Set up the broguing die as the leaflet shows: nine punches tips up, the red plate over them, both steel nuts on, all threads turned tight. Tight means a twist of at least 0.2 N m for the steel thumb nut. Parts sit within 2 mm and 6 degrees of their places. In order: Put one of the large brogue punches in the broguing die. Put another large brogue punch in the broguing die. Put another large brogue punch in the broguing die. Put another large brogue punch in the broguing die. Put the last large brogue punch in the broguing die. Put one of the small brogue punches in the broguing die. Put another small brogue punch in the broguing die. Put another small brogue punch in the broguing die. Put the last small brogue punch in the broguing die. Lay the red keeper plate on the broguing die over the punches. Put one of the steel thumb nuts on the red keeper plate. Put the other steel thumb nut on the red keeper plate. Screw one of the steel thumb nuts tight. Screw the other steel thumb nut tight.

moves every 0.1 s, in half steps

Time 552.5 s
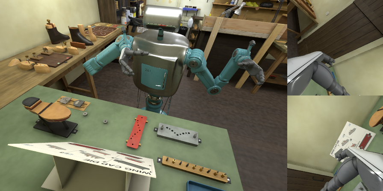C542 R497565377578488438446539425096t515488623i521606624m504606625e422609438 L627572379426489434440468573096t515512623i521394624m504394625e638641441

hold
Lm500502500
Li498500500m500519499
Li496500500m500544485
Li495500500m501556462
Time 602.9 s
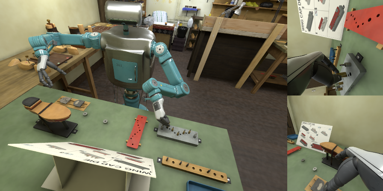C542 R385608400557582490483500401096t515488623i521606624m504606625e340587496 L540640354565574484512510599000t515464624i516444626m507456564e569634419

L500512504
hold
hold
hold
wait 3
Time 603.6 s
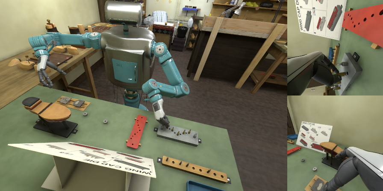C542 R385608400556582491483500401096t515488623i521606624m504606625e340588496 L539642355565574485512510599000t515464624i516444626m507456564e569635419

L500504500
L500506500
L500508500
L500508500
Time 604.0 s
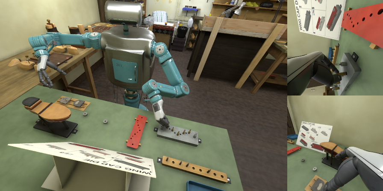C542 R385608400556582491483500401096t515488623i521606624m504606625e340588496 L539643355565574485512510599000t515464624i516444626m507456564e569635420

L500508500
L500506500
hold
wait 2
L500502500
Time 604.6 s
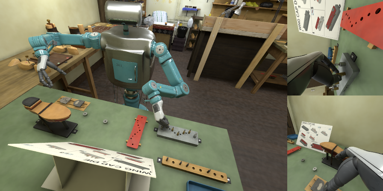C542 R385608400556582491483500401096t515488623i521606624m504606625e340588496 L539644355565574485512510599000t515464624i516444626m507456564e569635420

L500504500
hold
hold
hold
L500504500
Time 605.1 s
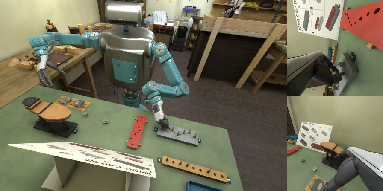C542 R385608400556582491483500401096t515488623i521606624m504606625e340588496 L539645355565574485512510599000t515464624i516444626m507456564e569636421

L500510500
L500510500
L500506500t501493498i501507498m500499499
L500504500t500498499i500502499m500500499
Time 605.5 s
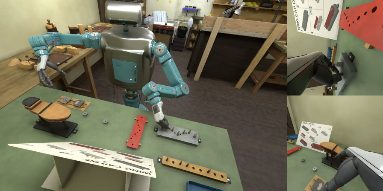C542 R385608400556582491483500401096t515488623i521606624m504606625e340588496 L540646355565574485512510599000t515464624i516444626m507456563e569636421

L500504500t500501500i500499500m500501500
L500502500t500501500i500499500m500501501
L500494500t500502500i500498500
L500476500t500502500i500498500
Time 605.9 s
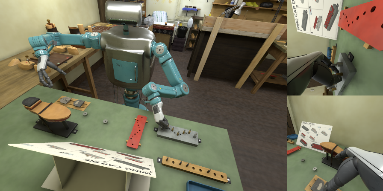C542 R385608400556582491483500401096t515488623i521606624m504606625e340588496 L540646355565574485512510599002t515466624i516442626m507456564e569636421

L500460498t500506500i499493500m500500501
L507452489t500504500m500500505
L517456476t500501500i499497500m500500504
L533468453502500504500
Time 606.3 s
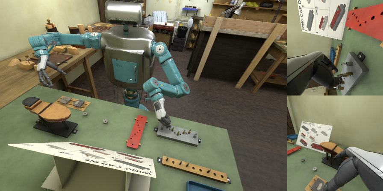C542 R384608400556582490483500401096t515488623i521606624m504606625e340588496 L541638352565574485512510599009t515471624i515436626m507456567e569633418

L546480433501502508500m499500506
L555490418501504510500
L560496412501504510500
L562498410501504510500m500500502
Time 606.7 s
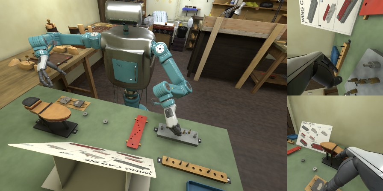C542 R385608400556582490483500401096t515488623i521606624m504606625e340588496 L552635336560579485513509599007t515469624i515437626m506457573e571628415

L562498408499504510500
L562498408499504508500m500500501
L562498408499504508500
L562498408499504510500
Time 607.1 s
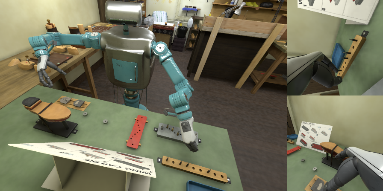C542 R385608400556582490483500401096t515488623i521606624m504606625e340588496 L564635317554582485515509599007t515469624i515437626m506457574e570622410

L560502412499506510500
L553510423499504508500
L541520440499504506500
L524536462
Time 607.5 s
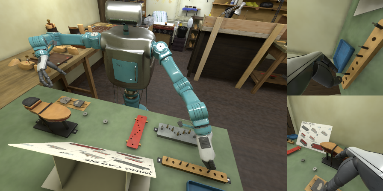C542 R385608400556582490483500401096t515488623i521606624m504606625e340588496 L575637301548586484517509598007t515469624i515437626m506457574e564614402

L512548481
L503546492
L500534498500500500500t500497500i500504500
L500520500t500495500i501507500
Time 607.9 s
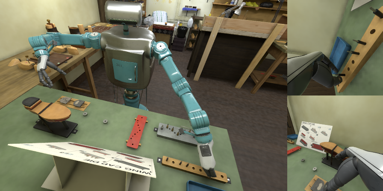C542 R385608400556582490483500401096t515488623i521606624m504606625e340588496 L577645299548586483517510598006t515469624i515438626m506457574e562615401

L500510502
Lt500495500i501507499
L500500500t500495500i501507499
Lt500499500i500504500
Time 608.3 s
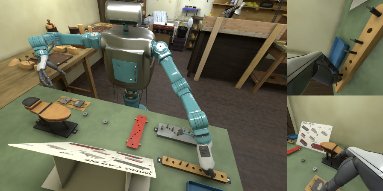C542 R385608400556582490483500401096t515488623i521606624m504606625e340588496 L577647299548586483517510598000t515464625i516445626m506457574e562616402

Lt501496498i501505498m500500499
Lt501492497i501508497m500500497
hold
Lt501490497i501508497m500500497
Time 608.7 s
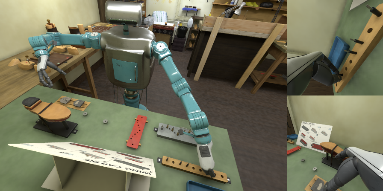C542 R385608400556582491483500401096t515488623i521606624m504606625e340588496 L577647299548586483517510598000t515464624i516446626m506456572e562616401

Lm500500497
Lm500500497
L500490500
L500474500t501492498m500500497
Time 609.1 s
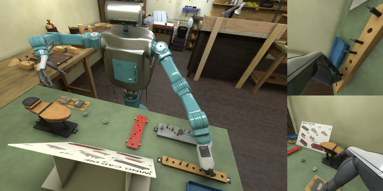C542 R385608400556582491483500401096t515488623i521606624m504606625e340588496 L577646299548586483517509598000t515464624i516446626m506456569e562615401

L499464508500498500500
L495464524500496500500
L489472549500494500500m500500497
L481486578500490500500e551534548
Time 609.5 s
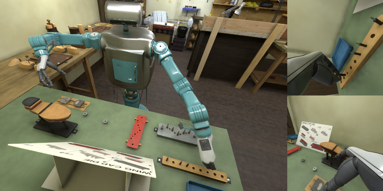C542 R385608400557582491483500401096t515488623i521606624m504606625e340588496 L575639304548586484515510598000t515464624i516446626m506456566e566617404

L477496596500488500500
L474502604500486500500m500499498
L472502604502486500500
L472502604502486500500
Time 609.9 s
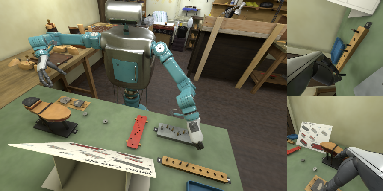C542 R385608400557582491483500401096t515488623i521606624m504606625e340587496 L570638325550586488506510599000t515464624i516446626m506455563e576624416

L475500602502486500500
L477502598502486502500
L481506576502490502500
L489518545502494500500
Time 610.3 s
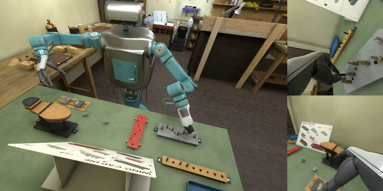C542 R385608400557582491483500401096t515488623i521606624m504606625e340587496 L565639344550586492498511599000t515464624i516446626m506455563e582628425

L496520520
hold
hold
hold
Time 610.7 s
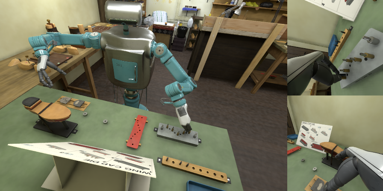C542 R385608400556582491483500401096t515488623i521606624m504606625e340587496 L565641347550586493497510599000t515464624i516446626m506455563e582629427

hold
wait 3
L500504498
L500510498
L500510500
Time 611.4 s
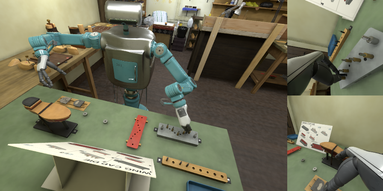C542 R385608400556582491483500401096t515488623i521606624m504606625e340587496 L565642347550586493497510599000t515464624i516446626m506455563e582629427

L500508500
L500506500
L500508500
hold
